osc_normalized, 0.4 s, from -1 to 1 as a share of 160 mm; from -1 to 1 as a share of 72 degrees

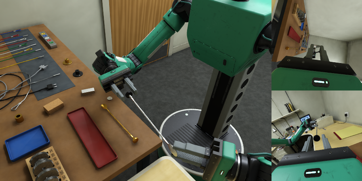R 626 33 210, 13 99 0, 97 -13 -18, 36. L 651 282 210, 55 -84 0, 1 1 100, 23. Camera 917 463 651, -46 -62 -64, -80 60 1

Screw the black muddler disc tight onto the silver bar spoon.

[0.004, 0.004, 0.002, -0.084, -0.662, 0.004, 0.34, 0.000, 0.000, 0.000, 0.000, 0.000, 0.000, 0.99]
